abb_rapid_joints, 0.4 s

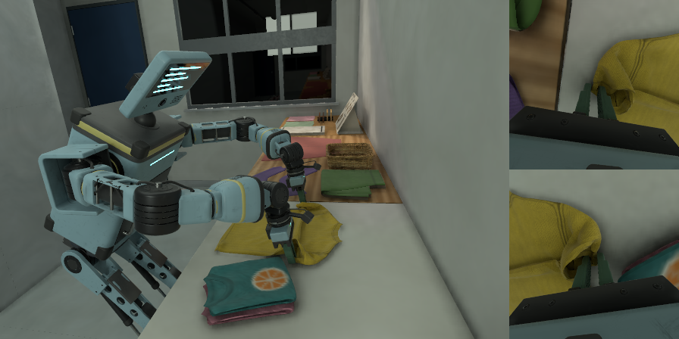R joints 120 31 -101 85 -97 68 -125, 622 -163 17, 22 7 -97, 1 -100 -7, 14. L joints 121 35 -101 82 -95 67 -131, 633 202 18, 21 -8 -98, -1 -100 8, 14. Torso joints 355. Base. Camera 724 -956 556, -22 92 -31, 97 21 -7
T_ROB_R: MoveAbsJ [120.4,31.4,-101.1,84.5,-97.2,68.2,-124.5], vmax, fine, tool0;
T_ROB_R: g_MoveTo 13.6;
T_ROB_L: MoveAbsJ [120.7,35.0,-101.3,82.2,-94.6,67.5,-131.2], vmax, fine, tool0;
T_ROB_L: g_MoveTo 13.7;
Set_torso [355.3];
Set_base [0.0,0.0,0.0];

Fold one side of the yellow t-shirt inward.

T_ROB_R: MoveAbsJ [120.4,31.7,-101.1,84.8,-97.2,68.2,-124.5], vmax, fine, tool0;
T_ROB_R: g_MoveTo 8.6;
T_ROB_L: MoveAbsJ [120.7,35.2,-101.3,82.3,-94.5,67.5,-131.4], vmax, fine, tool0;
T_ROB_L: g_MoveTo 8.8;
Set_base [-0.1,-0.1,0.0];
